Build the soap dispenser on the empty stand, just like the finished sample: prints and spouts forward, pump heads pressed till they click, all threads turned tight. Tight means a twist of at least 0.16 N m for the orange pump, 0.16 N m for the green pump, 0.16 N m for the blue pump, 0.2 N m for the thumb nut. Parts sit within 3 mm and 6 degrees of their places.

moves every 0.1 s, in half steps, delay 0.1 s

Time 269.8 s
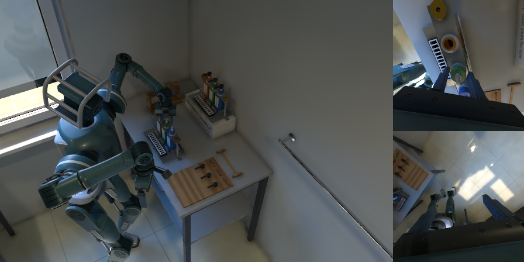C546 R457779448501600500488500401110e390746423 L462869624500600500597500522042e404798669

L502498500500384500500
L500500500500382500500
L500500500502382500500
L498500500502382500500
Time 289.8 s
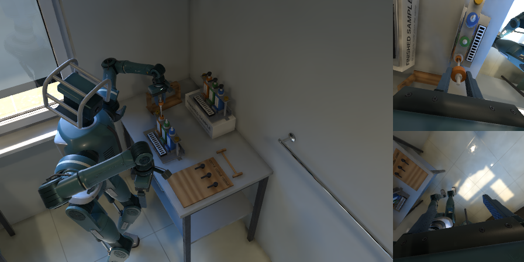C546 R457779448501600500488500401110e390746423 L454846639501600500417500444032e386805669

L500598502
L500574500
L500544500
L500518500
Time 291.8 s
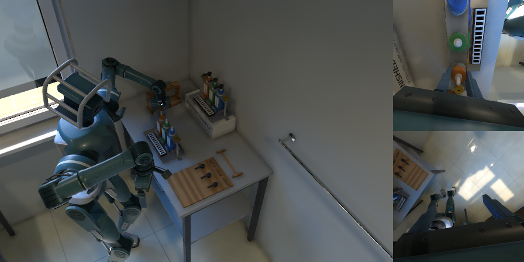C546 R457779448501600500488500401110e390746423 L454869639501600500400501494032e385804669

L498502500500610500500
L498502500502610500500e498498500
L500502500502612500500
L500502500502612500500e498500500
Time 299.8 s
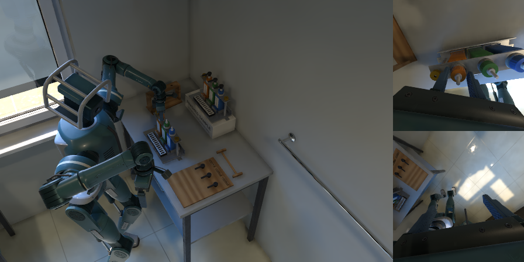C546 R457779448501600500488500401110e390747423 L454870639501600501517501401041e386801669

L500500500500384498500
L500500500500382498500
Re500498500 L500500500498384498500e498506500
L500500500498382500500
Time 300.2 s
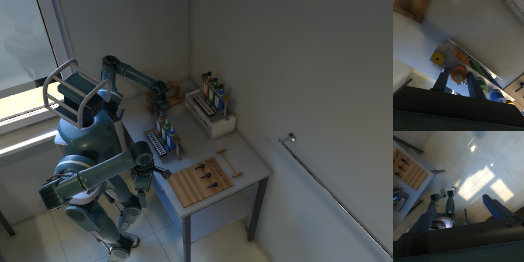C546 R457779448500600500488500401110e390747423 L454870639501600501591499458041e386802669

L500500500500382500500
L500500500500382500500e498506498
L500500500500384498500
L500500500500384498500
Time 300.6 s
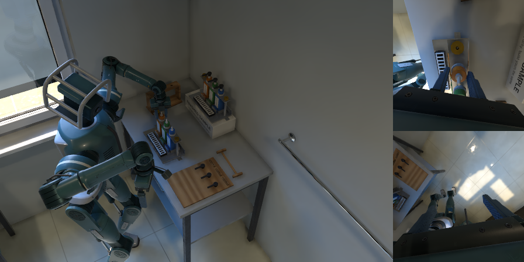C546 R457779448501600500488500401110e390746423 L454870639501600501590499543041e385802669

L500500500500382500500
L500500500500382500500e498504500
L500500500500384500500
L500500500500384498500
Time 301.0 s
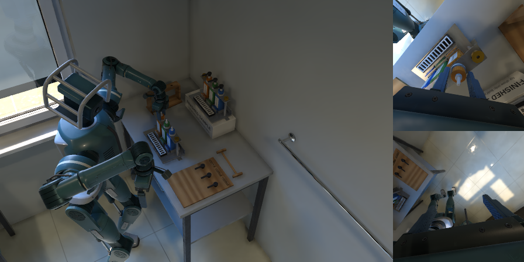C546 R457779448501600500488500401110e390747423 L454870639501600501534499594041e386802669

L500500500500382498500e498504498
L500500500500384500500
L500500500498384500500
L500500500498386500500e500506498
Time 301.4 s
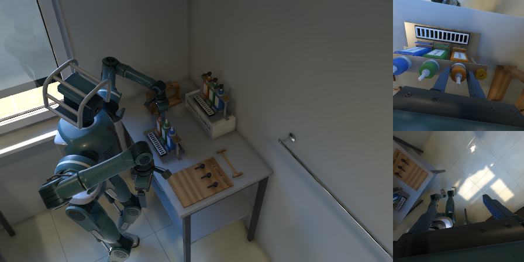C546 R457779448501600500488500401110e390747423 L454870639501600501450500587041e385803669

L500500500500406500500
L500500500500432500480
L500500500500464500500
hold
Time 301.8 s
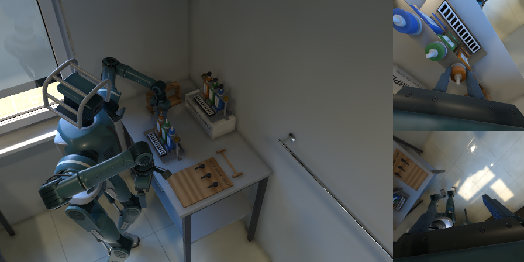C546 R457779448501600500488500401110e390746423 L454870639501600500409500541033e385803669

L500500500
hold
hold
L500500500500522500500
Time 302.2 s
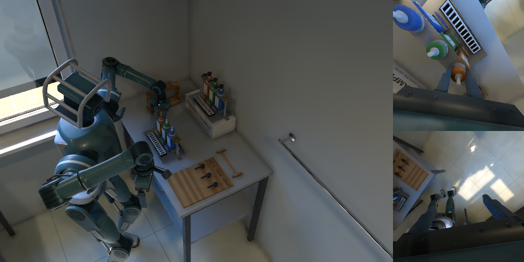C546 R457779448501600500488500401110e390746423 L454870639501600500408500539032e385803669

L500500500500548500500
L500500500500576500500e500500500
L500500500500596500500
L500500500502606500500
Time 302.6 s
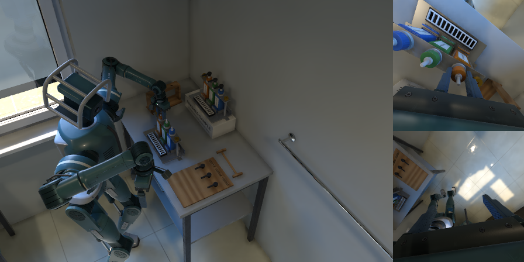C546 R457779448501600500488500401110e390747423 L454870639501600500433500574032e385803669

L500500500502608500500e502502498
L500500500500608500500
L500500502500608500500
L500500500500608500500
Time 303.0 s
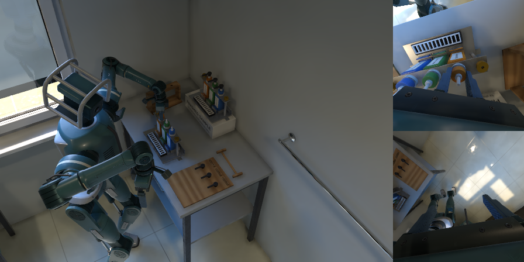C546 R457779448501600500488500401110e390746423 L454870639501600500507500600032e385803669

L500500500500608500500e498500500
L500500500502608500500
L500500500502608500500
L500500500500608500500e502498498
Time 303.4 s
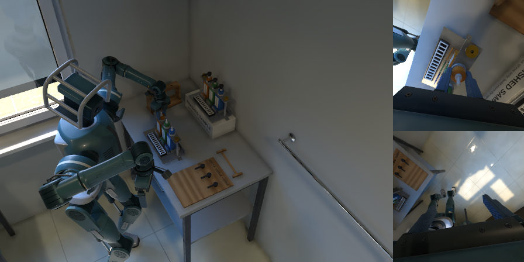C546 R457779448501600500488500401110e390747423 L454870639501600500577499564032e385802669

L500500500500606500500
L500500500502586500500
L500500500502562500500e500504498
L500500500500542500500
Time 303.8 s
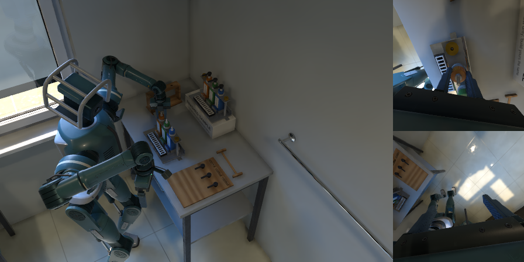C546 R457779448501600500488500401110e390746423 L454870639501600500600499499032e386801669

L500500500500530500500
L500500500502530500500
L500500500502536500500
L500500500500540500500
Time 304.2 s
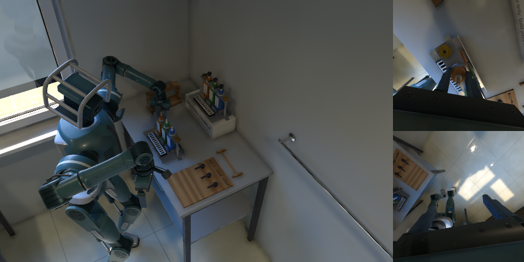C546 R457779448501600500488500401110e390747423 L454870639501600500596499473032e386802669

L500500500500542500500
L500500500502542500500
L500500500502540500500
L500500500500530500500
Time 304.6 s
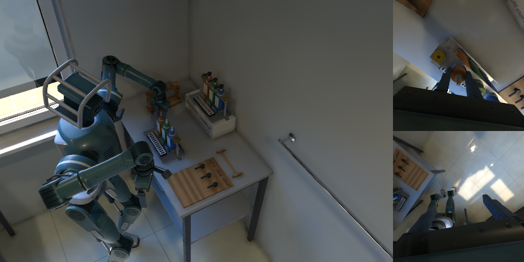C546 R457779448501600500488500401110e390747423 L454870639501600500584499446032e386801669

L498500500500520500500
L500500500500498500500
hold
hold
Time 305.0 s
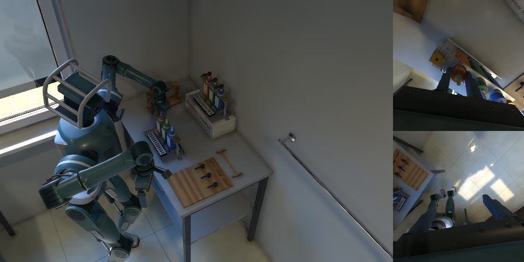C546 R457779448501600500488500401110e390747423 L454870639501600500580500440032e386801669

hold
hold
L500500500500500500510
L500500500500500500506
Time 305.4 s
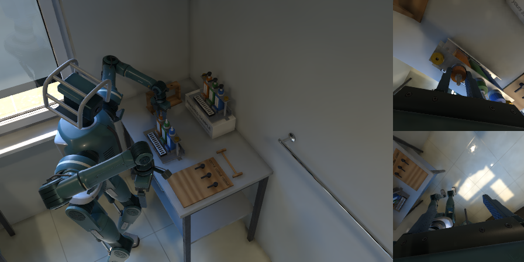C546 R457779448501600500488500401110e390747423 L454870639501600500580500440032e386801669

hold
hold
L500496500
L500472500
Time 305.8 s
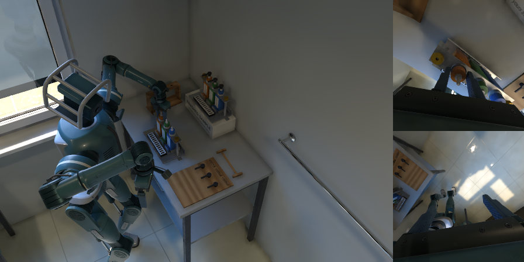C546 R457779448501600500488500401110e390747423 L454870639501600500580500440038e386801669

L504444496
L522430474500504500500
L545430449500510500500
L565454429500514500500
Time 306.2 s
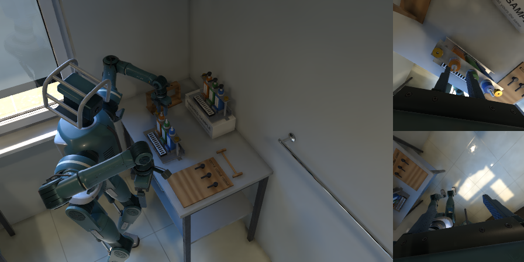C546 R457779448501600500488500401110e390747423 L457858635501600500579499438038e387801669

L578484416500516500500
L582506410500518502500
L582520410500518500500
L580530412500516498500e622502458
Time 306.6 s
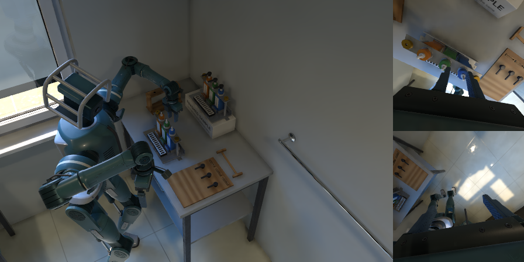C546 R457779448501600500488500401110e390747423 L474855617500600501570500429038e413801667

L578538414500516500500e614502449
L578542416500516498500e605510439
L576550416500516498500e596514434
L575558420500516498500
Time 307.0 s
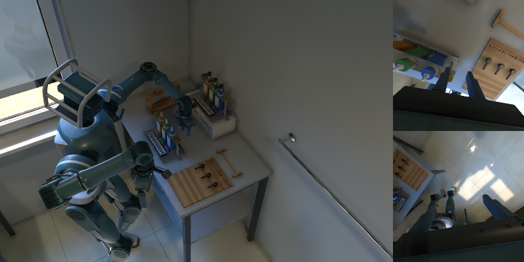C546 R457779448501600500488500401110e390747423 L493865596500600501560501420038e444803652

L573564424500516498500
L569574429498516498500
L564582433500514498500
L549584449500510498500
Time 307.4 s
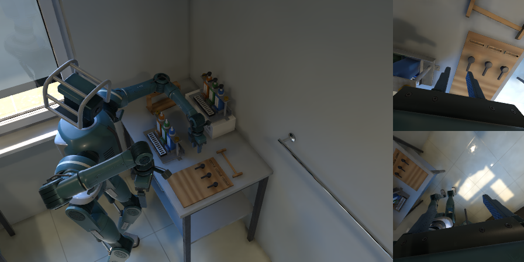C546 R457779448501600500488500401110e390747423 L508880580500600501550500414038e459810635

L535580464500508498500
L521562484
L510542497
L504524504
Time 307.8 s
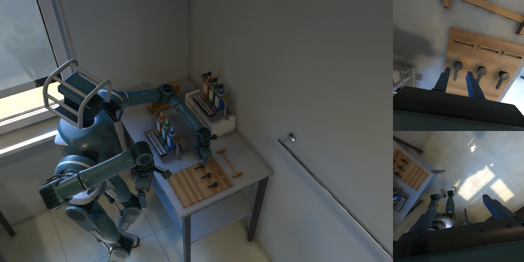C546 R457779448501600500488500401110e390747423 L513893574500600501547500412038e463816627

L500514502
hold
hold
hold
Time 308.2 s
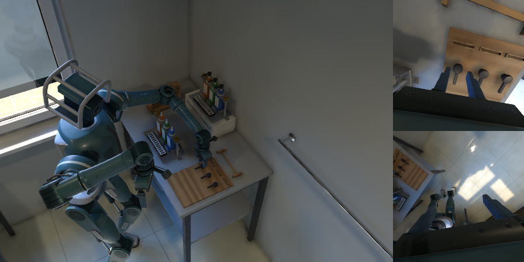C546 R457779448501600500488500401110e390747423 L513895574501600501547500412038e463818626

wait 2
L500520502500500502500
L500538504
L498538502
L500524500
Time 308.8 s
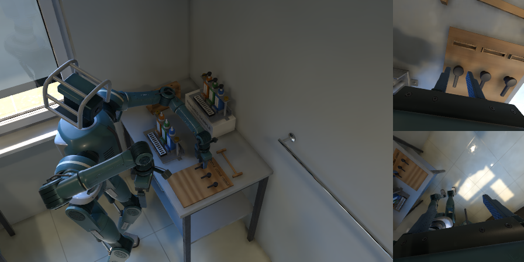C546 R457779448501600500488500401110e390747423 L513900575500600501547501412038e463820625

L500512500
hold
L500500500
L500500500500500500477
hold
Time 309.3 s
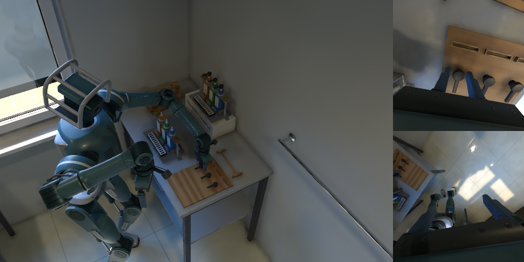C546 R457779448501600500488500401110e390747423 L513903575500600501547500412038e463821624

hold
hold
hold
hold
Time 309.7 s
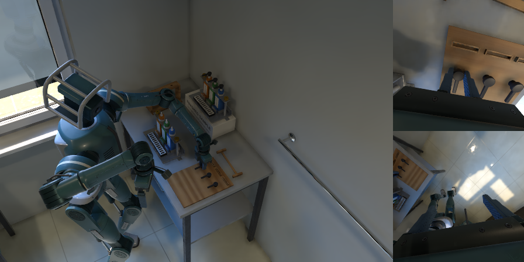C546 R457779448501600500488500401110e390747423 L513903575500600501547501412024e463821624

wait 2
L500474500
L498444502
L487422513
L473414527
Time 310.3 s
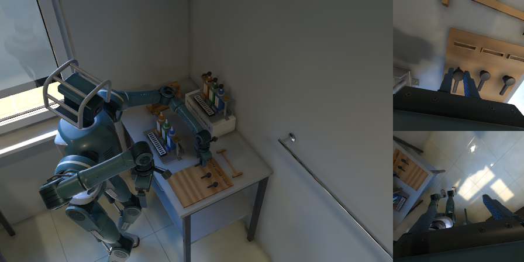C546 R457779448501600500488500401110e390747423 L512895575501600501547500412024e463818626

L456412547
L444418562
L435426573
L429434575
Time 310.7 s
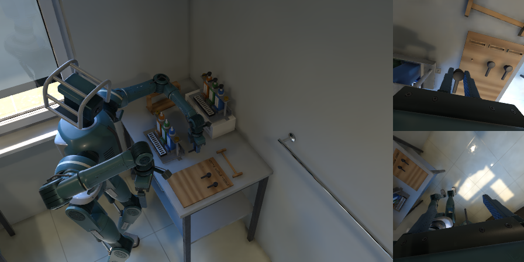C546 R457779448500600500488500401110e390747423 L500875588501600500547500412024e452808645

L427438578e421464574
L427442580500498502500
L426448582
L422452584
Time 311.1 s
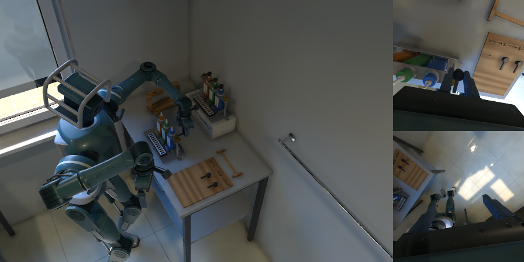C546 R457779448500600500488500401110e390747423 L484862605501600500548500412024e432802660

L422456584
L420462586
L420466588500500500500
L420474586
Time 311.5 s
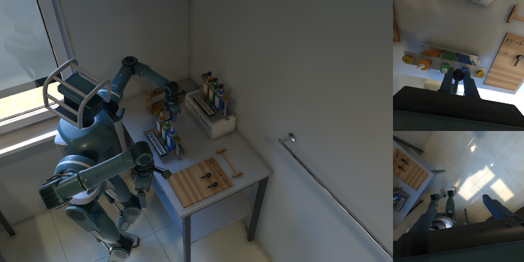C546 R457779448500600500488500401110e390747423 L467853624501600500548500412024e406801669

L427490580
L440506568500498502500
L462518542
L482522520
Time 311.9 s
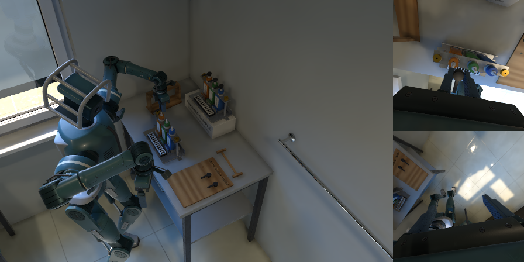C546 R457779448501600500488500401110e390747423 L454853638501600500549499413024e386802669

L495518507
L500512502
hold
hold
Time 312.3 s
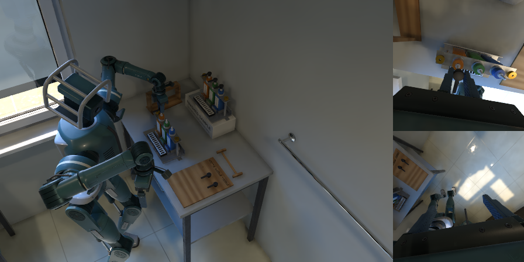C546 R457779448501600500488500401110e390747423 L454856638501600500549500413024e385801669

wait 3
L500502500
L498508502500502500500
L498510504
L500510502
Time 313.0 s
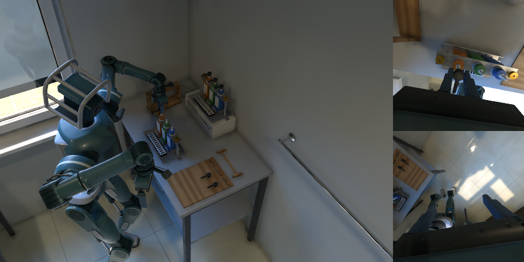C546 R457779448501600500488500401110e390747423 L454857639500600500548500412024e384801669

L500510500
L500510500
L500510500
L500512500
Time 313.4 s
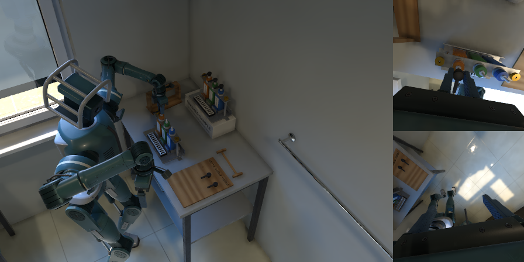C546 R457779448501600500488500401110e390747423 L454859639501600500548500412024e384801669

L500514500
L500516500
L500518500
L498518500
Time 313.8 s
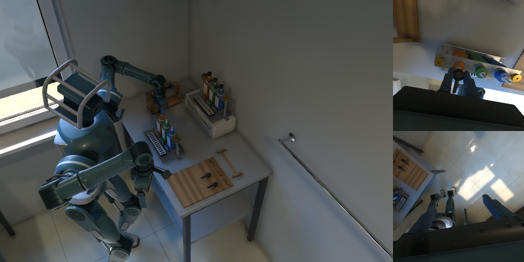C546 R457779447501600500488501401110e390747423 L454860639501600500548500412024e384801669

L500516500
hold
L498510500
L498506500
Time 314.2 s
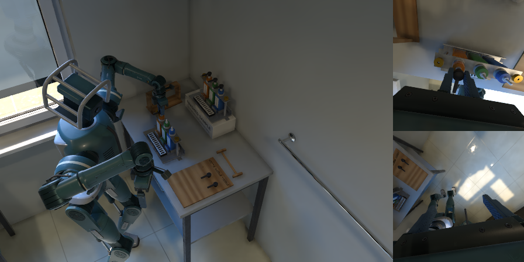C546 R457779447501600500488501401110e390747423 L454861639501600501548500412024e385801669

L500502500
L500496500
L500492500
L500492500
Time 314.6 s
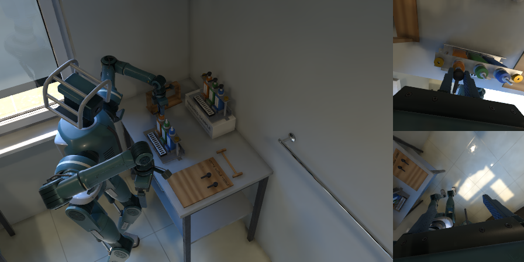C546 R457779448501600500488500401110e390747423 L454861639501600500548500412024e385801669

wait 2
L500496500
L500500500502500500510
L500500500502500500507
hold
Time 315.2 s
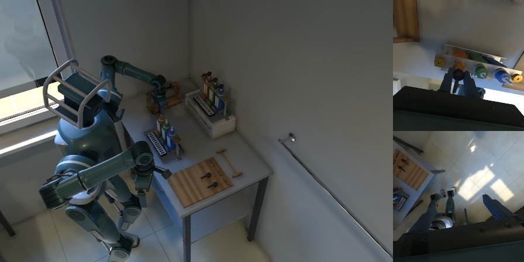C546 R457779448501600500488500401110e390747423 L454861639501600501548500412028e385801669

hold
Re500500498 L500496500e498508500
L500474498
L505452491
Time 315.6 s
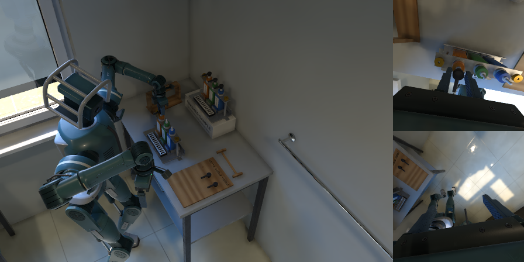C546 R457779448501600500488500401110e390747423 L454860639501600501548501412031e385801669

L527454467
L550468441
L567492421
L574514412500500500506
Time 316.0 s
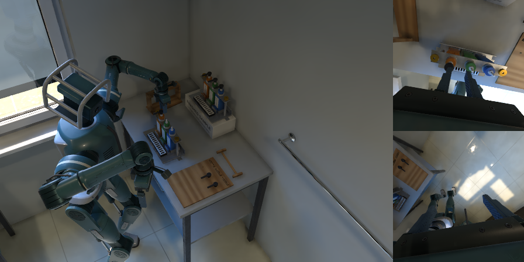C546 R457779448501600500488500401110e390747423 L461851630501600501548501412031e401801669

L574528410
L576534410
L574538412e616504458
L574542412e610502449
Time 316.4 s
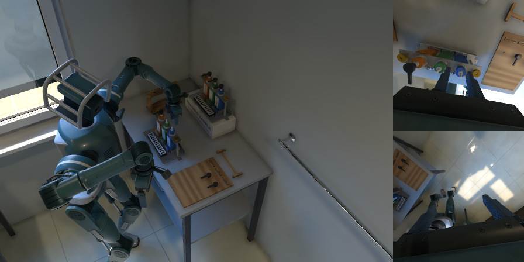C546 R457779448501600500488500401110e390747423 L475856613500600501548501412037e422801665

L574546412
L572548415
L570550417
L572552419
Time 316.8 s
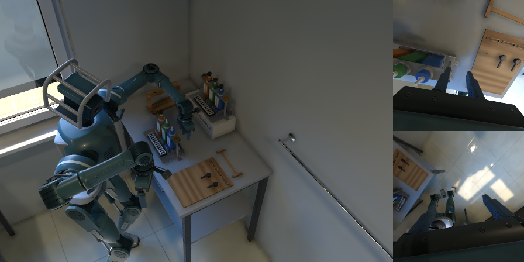C546 R457779448501600500488500401110e390747423 L491866594500600501548501412037e445803652

L572556419
L570558419498502498500
L569562421
L565564425
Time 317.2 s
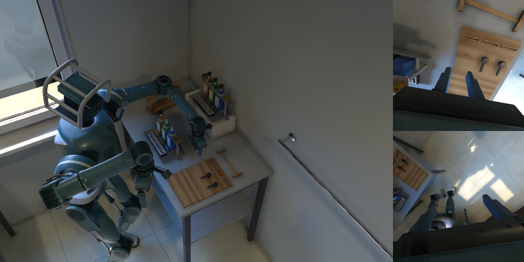C546 R457779448501600500488500401110e390747423 L507877575500600501548501412037e460809633

L556564436
L545558451
L529544473
L515532488
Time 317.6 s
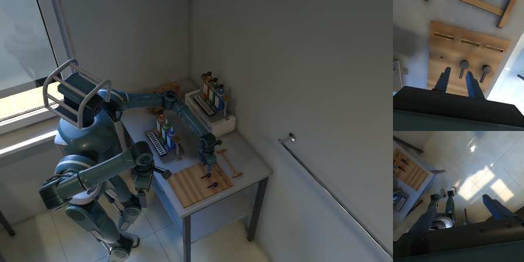C546 R457779448501600500488500401110e390747423 L519892560500600500548500412037e468818611

L506520499
L502512502
L502506502
hold
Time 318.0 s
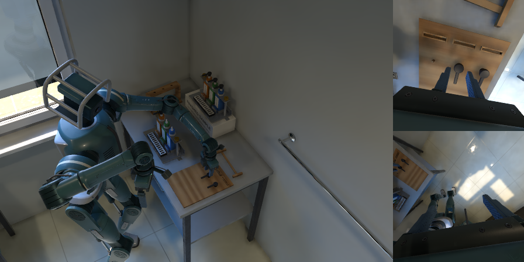C546 R457779448501600500488500401110e390747423 L520895559500600500548500412037e468820610

hold
hold
hold
L502518500
L502536502
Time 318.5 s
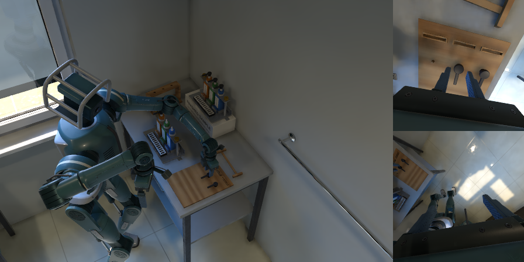C546 R457779448501600500488500401110e390747423 L521896559501600500548500412037e468820610

L500536502
L500524500502500500500
L500512500
L502504500500500500500
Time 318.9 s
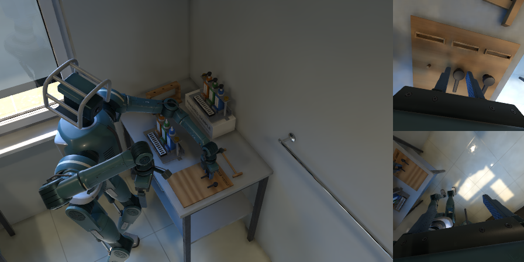C546 R457779448501600500488500401110e390747423 L521903560500600501547501412037e468823607

hold
L500500500500500500477
hold
hold
